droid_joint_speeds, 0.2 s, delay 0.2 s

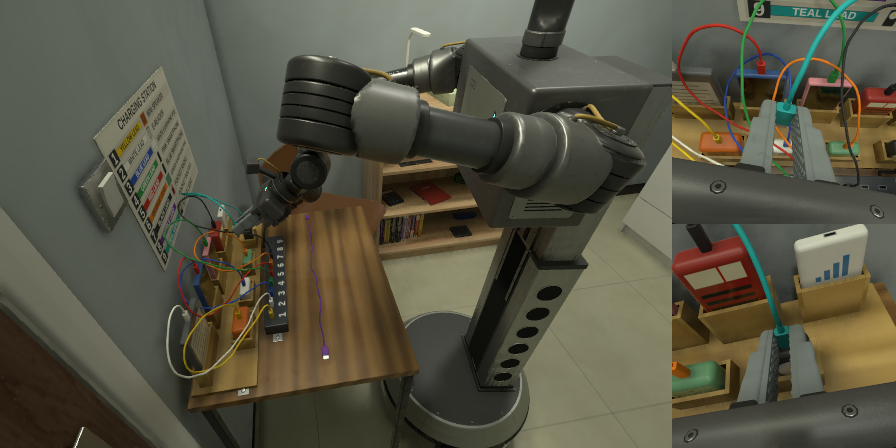R joints 78 19 -120 86 -4 -54 -63, 704 -99 93, 86 14 -49, 16 -99 0, 11. L joints 109 9 -119 108 -74 -41 10, 641 126 269, 79 10 -61, 4 -99 -11, 15. Torso joints 784. Base. Camera 405 686 728, 4 -77 -63, -100 -2 -4

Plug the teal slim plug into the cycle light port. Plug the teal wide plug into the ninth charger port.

[0.00, 0.00, 0.00, 0.01, 0.00, 0.00, 0.00, 0.77, 0.00, 0.00, 0.00, 0.00, 0.00, 0.00, 0.01, 1.00, 0.000, 0.000, 0.000, 0.00]
